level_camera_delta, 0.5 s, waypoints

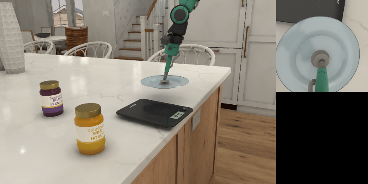R 92 270 928, -21 98 3, -90 -21 38, 0. Camera 1247, -1 30 95, 100 3 0

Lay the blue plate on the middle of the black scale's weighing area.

R449506390499476500500
